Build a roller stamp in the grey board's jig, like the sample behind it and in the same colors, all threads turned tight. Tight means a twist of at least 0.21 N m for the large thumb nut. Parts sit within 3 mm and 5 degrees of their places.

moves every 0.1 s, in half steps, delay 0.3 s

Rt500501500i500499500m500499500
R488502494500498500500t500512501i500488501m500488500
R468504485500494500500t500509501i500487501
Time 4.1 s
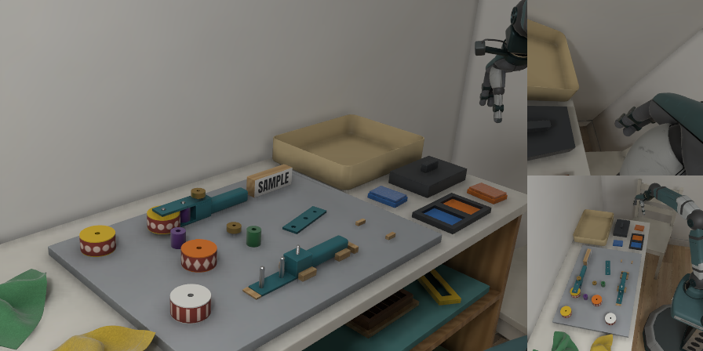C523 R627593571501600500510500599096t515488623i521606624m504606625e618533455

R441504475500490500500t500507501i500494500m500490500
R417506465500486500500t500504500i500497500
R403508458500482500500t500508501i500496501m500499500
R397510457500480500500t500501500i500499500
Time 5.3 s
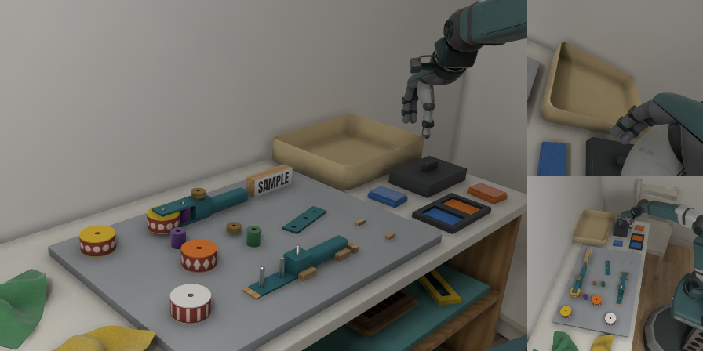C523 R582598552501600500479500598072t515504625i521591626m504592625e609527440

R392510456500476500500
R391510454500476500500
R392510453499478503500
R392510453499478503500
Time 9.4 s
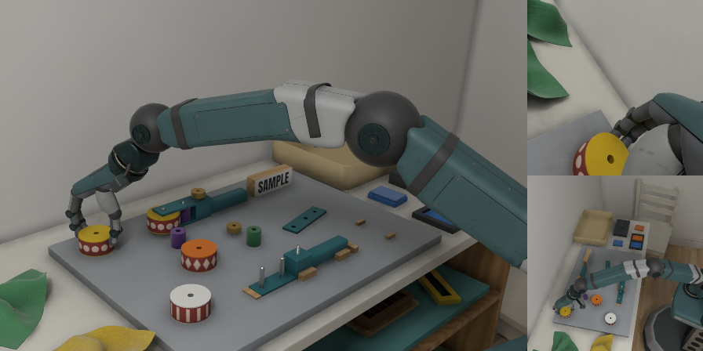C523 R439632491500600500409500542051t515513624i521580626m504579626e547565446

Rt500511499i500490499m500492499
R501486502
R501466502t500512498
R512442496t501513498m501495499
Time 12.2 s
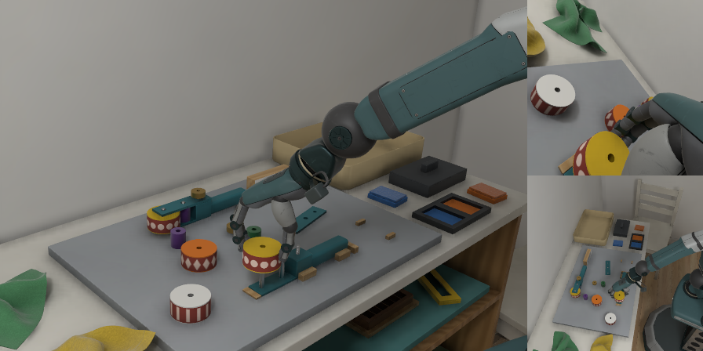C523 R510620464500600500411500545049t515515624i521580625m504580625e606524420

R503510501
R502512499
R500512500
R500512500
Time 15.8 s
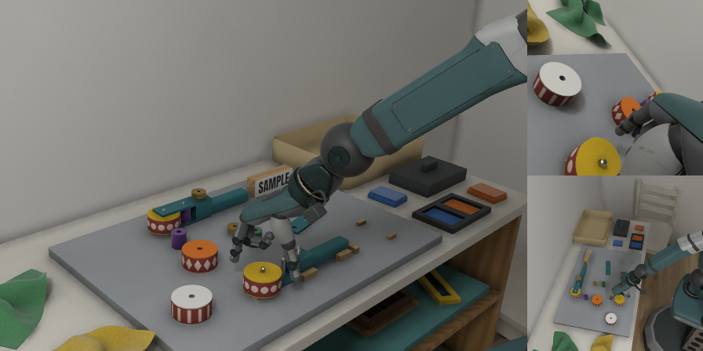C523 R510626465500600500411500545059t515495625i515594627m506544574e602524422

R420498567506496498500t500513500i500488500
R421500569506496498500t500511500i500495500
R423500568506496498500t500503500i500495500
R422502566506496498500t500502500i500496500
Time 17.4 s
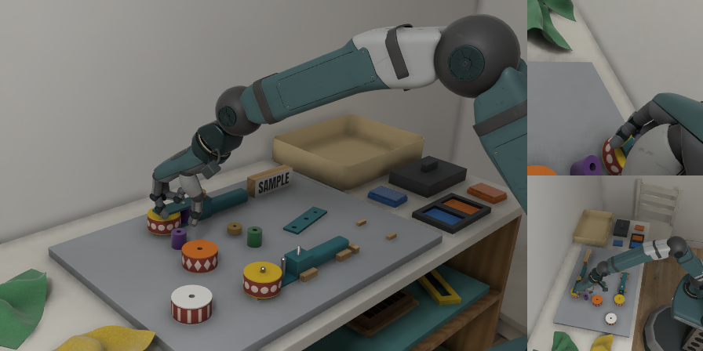C523 R474625495504600509408500540024t515520624i516574625m506543574e571539441

R500538500t500504500i500496500
R500522500
R502508499t499503500i499496500
Rt499503500i499496500m500499500
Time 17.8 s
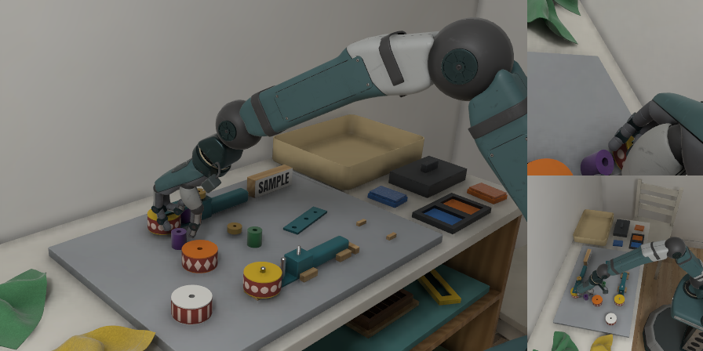C523 R474631495504600509408500540018t516524624i516571625m506544574e569541442

Rt500504500i500496500
Rt500504500i500495500
Rt501500500i500499500
R500496500t501503499i501496499m500500499
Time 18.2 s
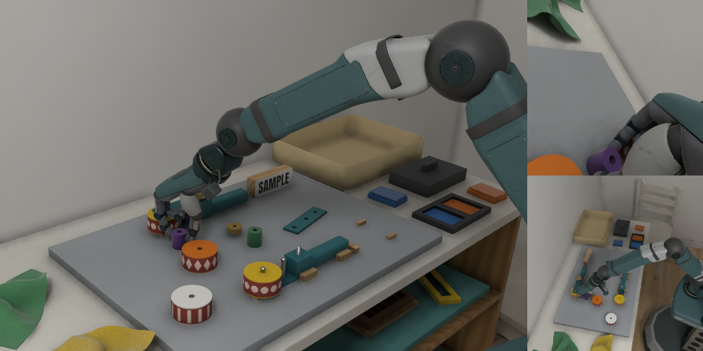C523 R474633495504600509408500540013t515527624i515566625m506544574e568541442

R500480500t501508498i501492498m500500497
R502460499t500510497i501490497
R514436493m500500497
R530424484t500510497i501490497m500500497
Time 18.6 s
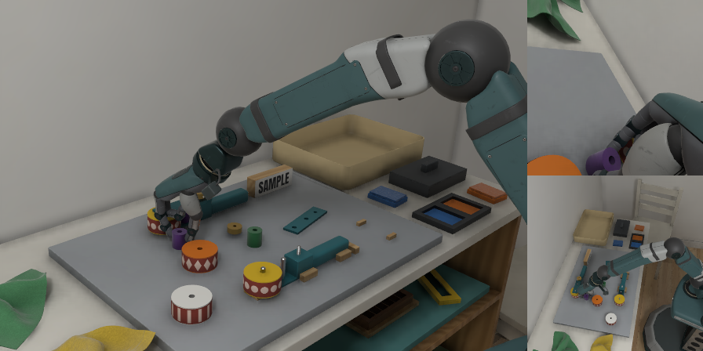C523 R474632495504600509408500540011t515528624i516565625m506543574e568541442

R559442469t501510498m500500497
R580472457m500500497
R592494451m500500497
R597498450
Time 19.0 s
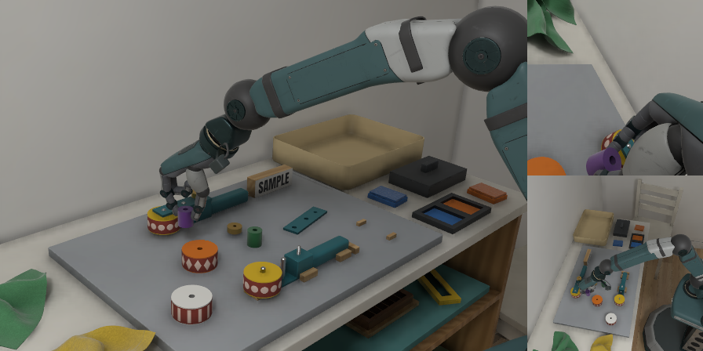C523 R478619493503600509408499540010t515529624i515564625m506543570e574537439

R597500450499502498500m500500497
R594500450
R592502451
R588502454m500501498
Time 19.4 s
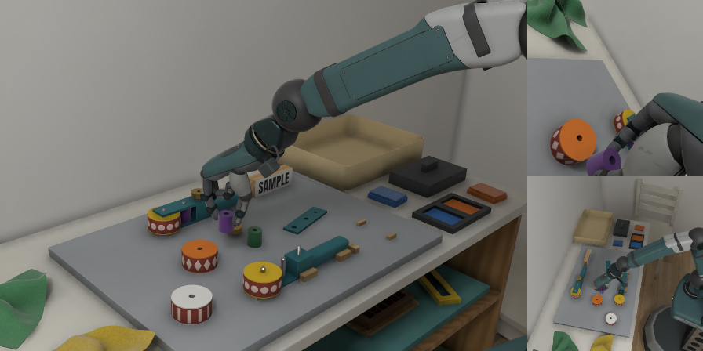C523 R497618483503600509408499540010t515529624i515564625m506543566e590528430

R564510466499502498500
R538520481
R515518494
hold
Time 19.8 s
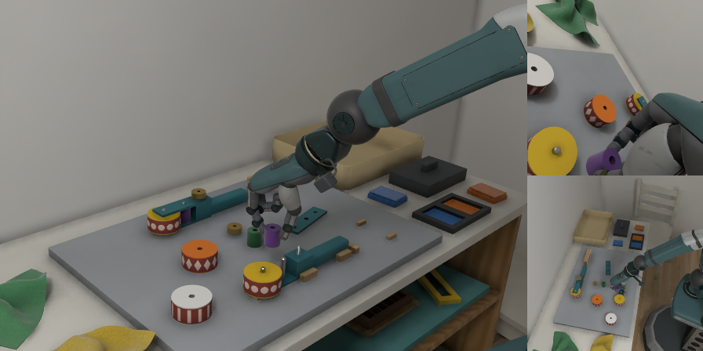C523 R515618473503600509409499541010t515529624i515564625m506544564e606524420

R502500499
hold
hold
R500504500
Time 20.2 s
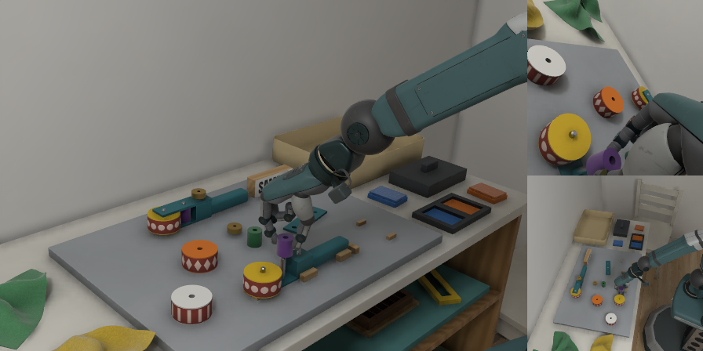C523 R519621471504600509409500541010t515529624i515564625m506544563e609523418

R498510501
R497512499
R499512498
R500512500
R500512500
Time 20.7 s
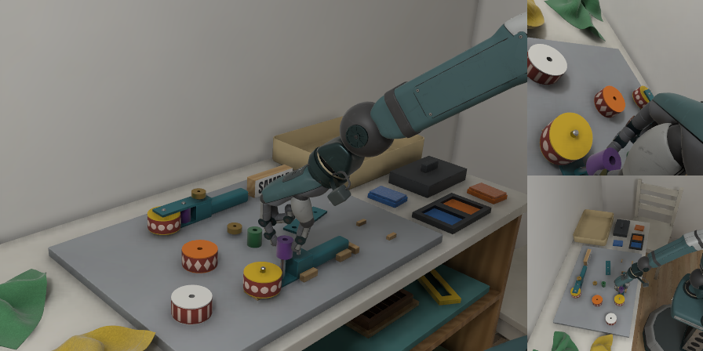C523 R518622471504600508409500541010t515529624i515564625m506544563e609523419

R500512500
R500510500
R500512500
R500512500
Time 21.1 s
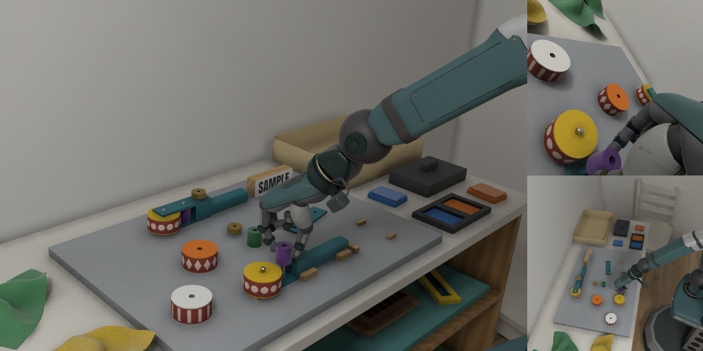C523 R518624471504600508409500541010t515529624i515564625m506544563e607524420

R500512500
R500512500t502511498i501491498m500501500
R500512500
R500512500
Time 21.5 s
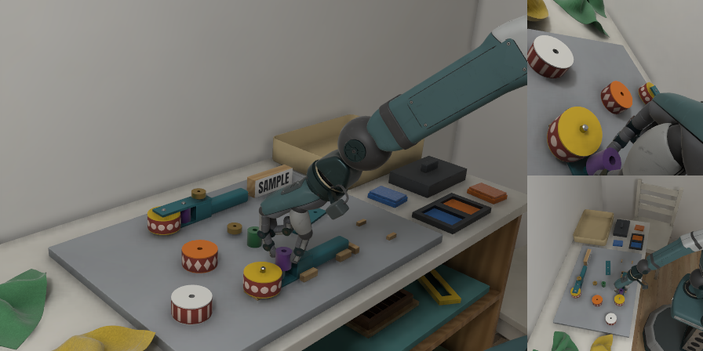C523 R518627471504600508409500541010t515529624i515564625m506544563e606524420

R500512500
R500512500
R500512500
R500510500
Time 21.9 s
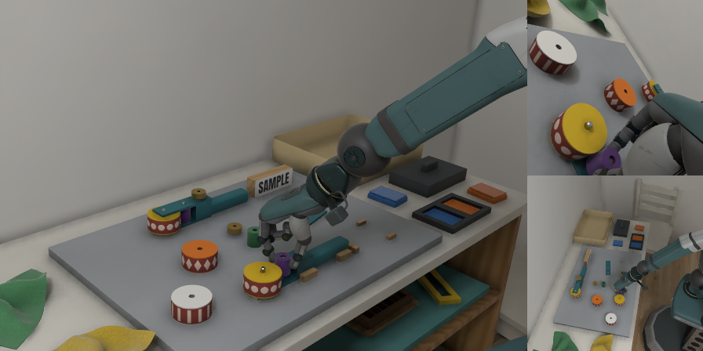C523 R518629471504600508409500541010t515530625i515564625m506545563e605524421

R500506500
hold
hold
Rt502509497
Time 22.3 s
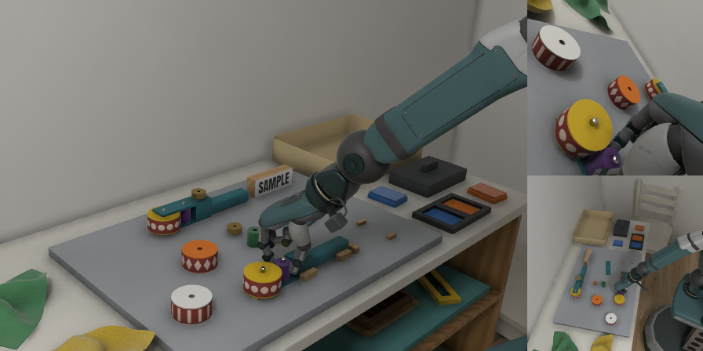C523 R518632471504600508409500541010t515530625i515564625m506545563e603524422

Rt501503499i501498500
Rt500487502i499515502m500500502
Rt500471502i499529501m500499507
Rt500464499i499535498m500498509
Ri501523497m500500506
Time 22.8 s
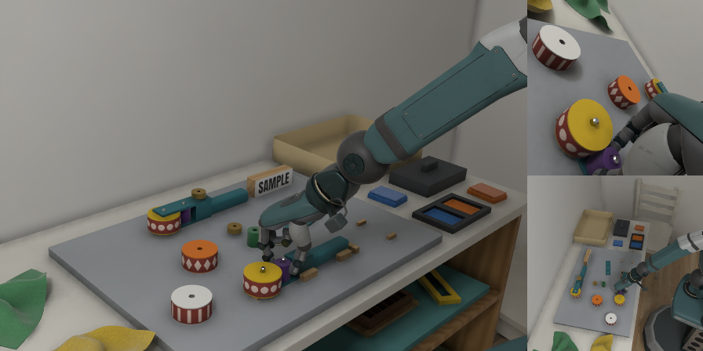C523 R518632471504600508409500541011t515529624i515565626m506545563e603524422

Rt500484497i502514497m500500505
Rt500492498i501506498
hold
hold
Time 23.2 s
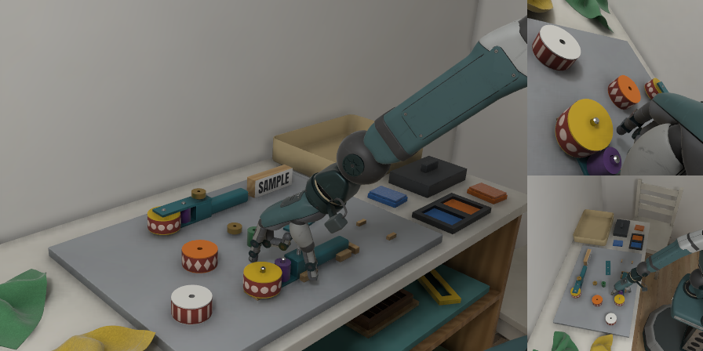C523 R518632471504600508409500541064t515494625i515601625m506544571e603524422

hold
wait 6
R499480503t500512501i500485502
R502462511t500516501i500481497
R510458539504504499500t500514498i500484494
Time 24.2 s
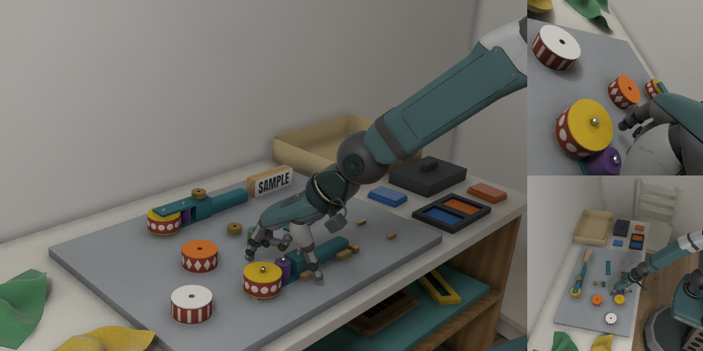C523 R518632471504600508409500541071t515488623i515605623m506544574e603524422

R519468570506508498500t500510493i501486483
R522480592507510495500t500511486
R525492599508510494500t500510485i500497492
R526500606508508494500t500504491i500499497
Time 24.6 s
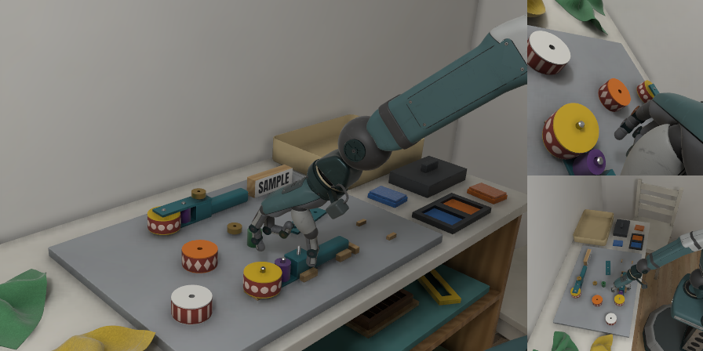C523 R519626474504599510409500542047t515503624i515586621m506544574e606524421

R528500607511508495500t500500498i500500499
R528500607511508495500t499502501i500497499m500500499
R528502607509508496500t500501499i500499500m500499500
R527506603508506494500t500504499i500497500m500500499
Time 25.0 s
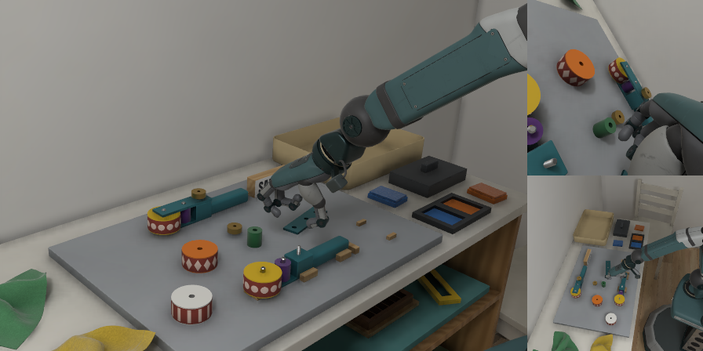C523 R523623494508599514413500548031t516515609i516578608m506544574e602525426

R526514594508504494500t501506498i501495499m500500497
R520530568508502497500t501500498i500501500m500500501
R514548541506502498500
R507550517i499504501
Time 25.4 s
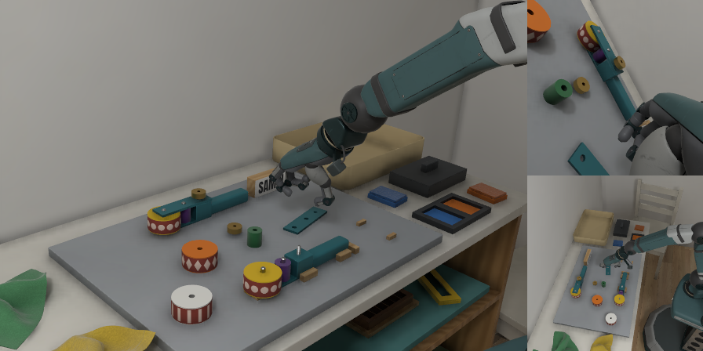C523 R528624515513597520415501553028t515516608i516576607m506543574e597527435

R503544505
R501526502t499500500
hold
hold
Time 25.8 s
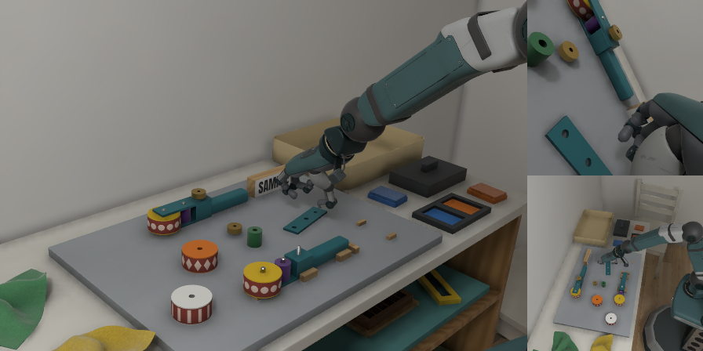C523 R531632525515596523416500554028t517517607i516577607m506543574e593530442

hold
R502502499
R501506497
R499510496498502501500
R498512497
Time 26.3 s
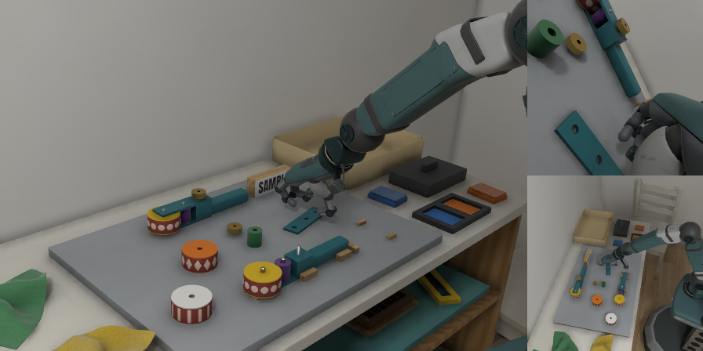C523 R531635525515596523416500554029t516517607i516577608m506543574e592531444

R499512498
R500512500
R500512500
R500512500
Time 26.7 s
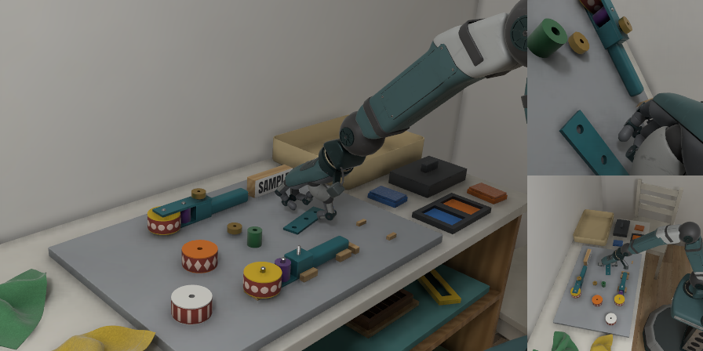C523 R531637525515596522416500555029t516517607i516577608m506543574e592531445

R499512498
R502512499
R500512500
R500512500
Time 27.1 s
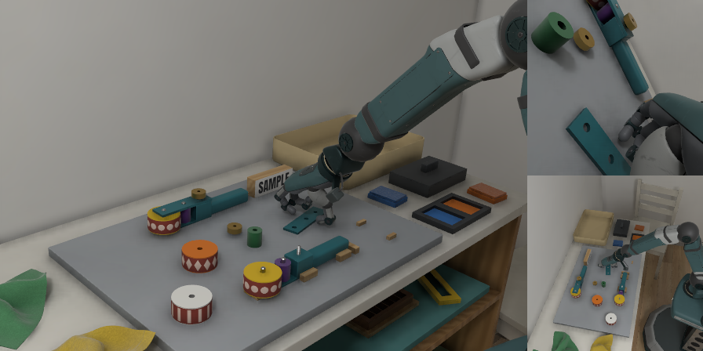C523 R531639525515596522416500555029t516517607i516577608m506543574e591532446

R500500500
hold
R500500500
hold
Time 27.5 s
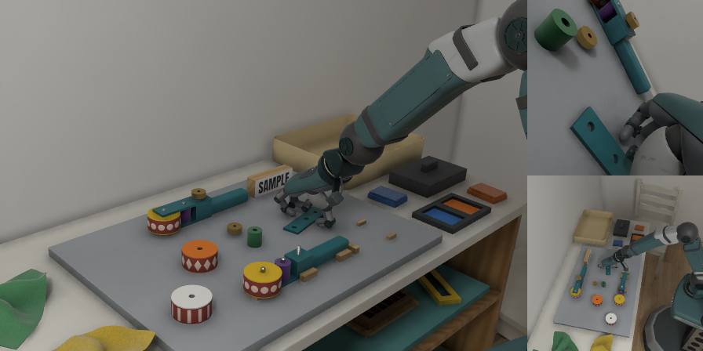C523 R531640525514596523416499555029t516517607i516577607m506543574e590532446

hold
hold
Rt501505500i501495500
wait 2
R502500499t500503500i500495500
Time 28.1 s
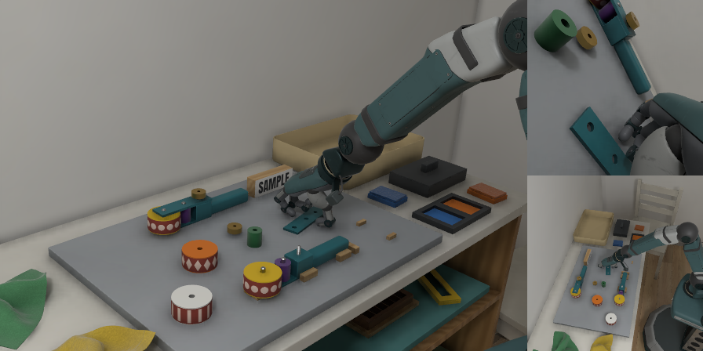C523 R531640525514596522416500555028t516517607i516577607m506543574e591532446

Rt500502500i500495500
Ri500495500
Ri501495500
Rt501503500i501495500
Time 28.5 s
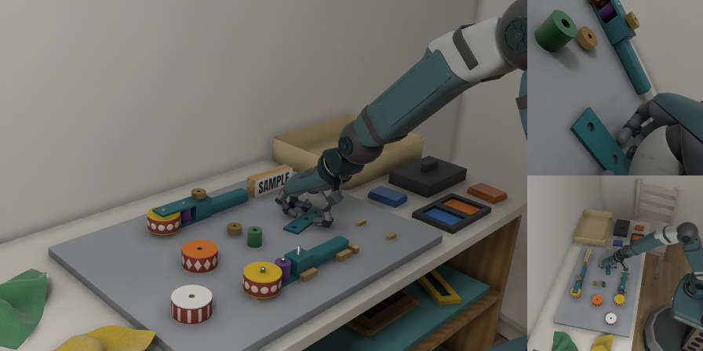C523 R531640524515596522416500555020t516522607i517571607m506543574e591532446

Rt501504499i501495500
Rt500502499i500498499
Rt500503498i500497498m500500498
Rt500504498i500495498m500500497
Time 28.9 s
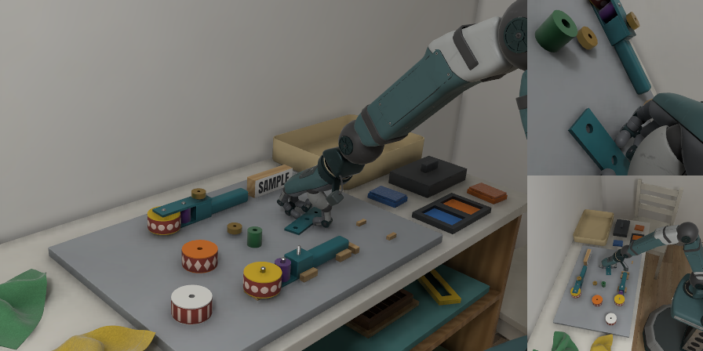C523 R531640524515596522416500555016t517524607i518567608m506543574e591532446

Rt500504499i501494498m500500497
Rt500504499i501493498m500500497
Rt500505498m500500497
Ri501492497m500500497
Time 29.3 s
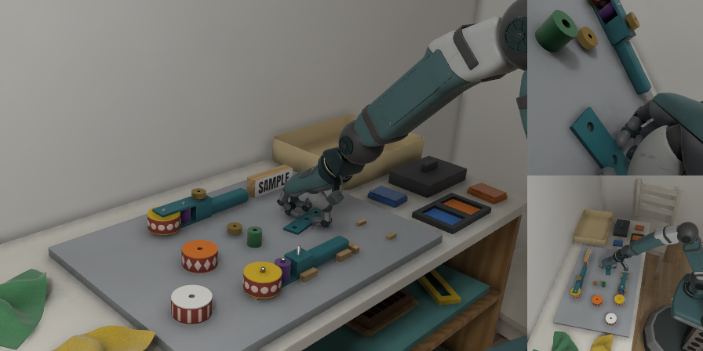C523 R531640524515596522416500555016t517525607i517567608m506543572e591532446

Rt500506498m500500497
R501500502497506502500m500500497
R501500502492514506500m500500497
R501500502487522509500m500500497
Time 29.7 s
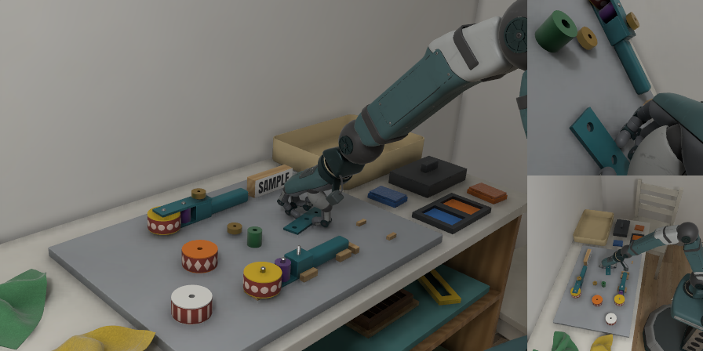C523 R531640524515596522416500555016t517525607i517567608m506543569e591532446

R501500502485528513500
R502500503484530516500m500501498
R504500502484530516500
R503502501484530516500
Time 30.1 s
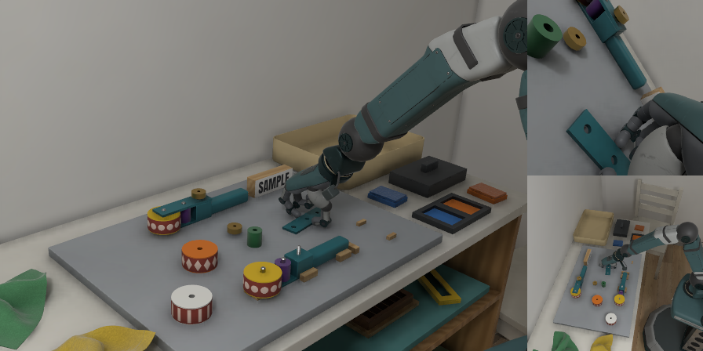C523 R531640524512598514423500564016t516525607i517567608m506543565e591532446

R503502501487530516500
R501502502488530518500m500501499
R504502502488530518500t501508497i502490496
R504502502490530517500t501509496i502489495
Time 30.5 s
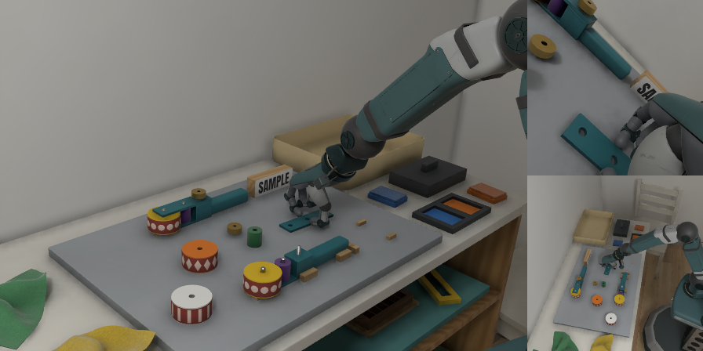C523 R531640524502600501439500579016t516525607i517567608m506544563e591532447

R503502501492526517500t501510496i502488495
R503502501495518513500t501512495i502487494
Rt502513495i503485493
R501502502498502501500
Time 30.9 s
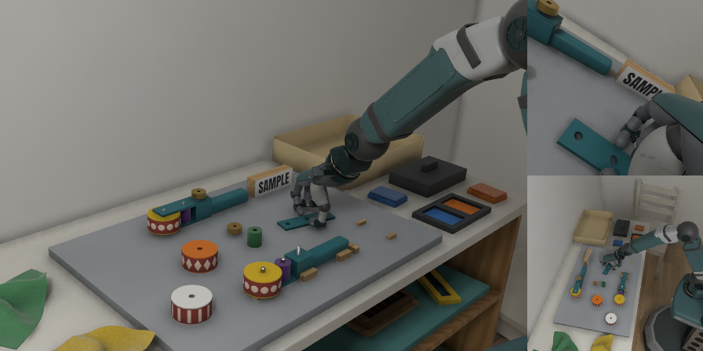C523 R531640524489599495457500590016t516525607i517567608m506545562e592532447

hold
hold
R500494500
R500486500
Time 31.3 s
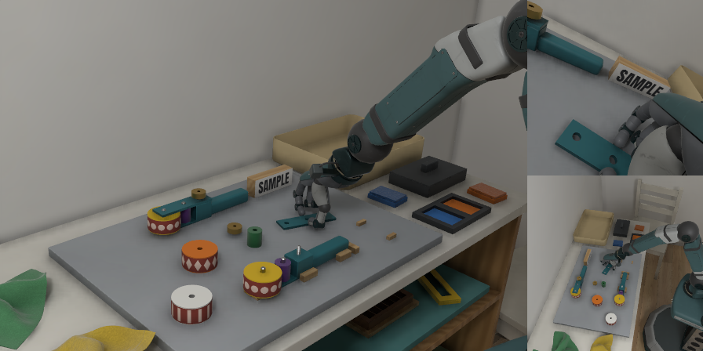C523 R531640524484599493462500593016t517525607i519567608m506545562e592532447

R500470500t501512495i501488494
R499456498t500508496i500492496
R496432488500498500500t500506497i500493497
R491420472500496500500
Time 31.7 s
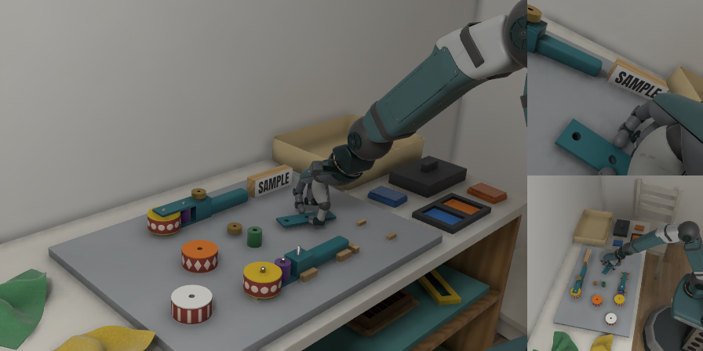C523 R531638524485599493462500593016t517525608i519566608m506545562e593532446

R484440441499492503500
R473472412499486503500
R467492396498484501500
R465498393497482502500t500507496i501492496
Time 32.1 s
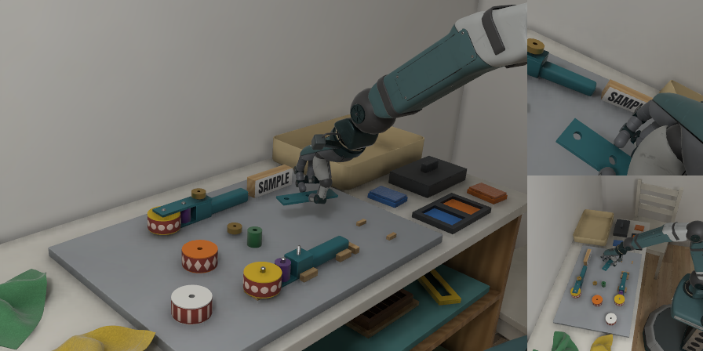C523 R530624520484598493461500592016t517525608i518567608m506545562e597528439

R464500391497482502500t500509496i501490496
R464500391498480504500t501510496i502489495
R464500391498480504500t500511495i502488494
R467502396497480502500t500513495i502487494
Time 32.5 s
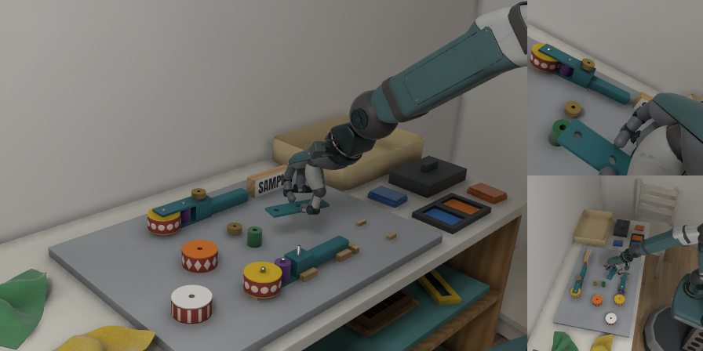C523 R524622499483598491450500587016t517525607i517567608m506545562e602525428

R473506419498484501500t500513494i502486493
R480510446498488501500i503486493
R487510470
Rt500509496i502489495
